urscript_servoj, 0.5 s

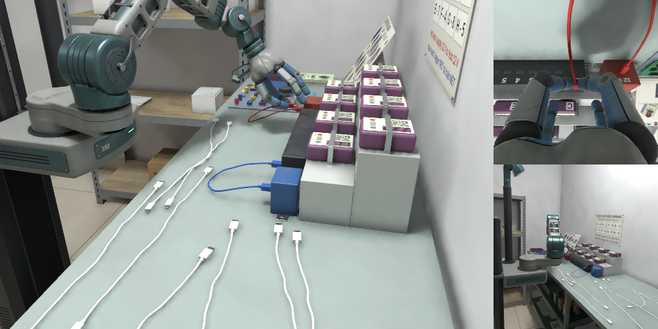R joints 19 -96 47 78 43 35 -2, 522 385 902, 58 3 -81, 54 73 42, 60, tips 0 -18 156, 17 0 156, 0 61 166, -65 0 164. Torso joints 576. Base. Camera 743 -795 1276, -26 86 -44, 96 28 -1
servoj([0.3293, -1.6742, 0.8243, 1.3636, 0.7560, 0.6068, -0.0349])
rq_move(160)
set_thumb([0.000, -0.018, 0.156])
set_index([0.017, 0.000, 0.156])
set_middle([0.000, 0.061, 0.166])
set_ring([-0.065, 0.000, 0.164])
set_torso([0.576])
set_base([0.000, 0.000, 0.0000])

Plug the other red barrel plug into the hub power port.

servoj([0.3212, -1.7851, 0.8980, 1.4294, 0.8398, 0.5218, 0.1228])
rq_move(184)
set_thumb([0.000, -0.002, 0.148])
set_index([-0.007, 0.000, 0.141])
set_middle([0.000, 0.062, 0.166])
set_base([0.000, 0.000, -0.0001])
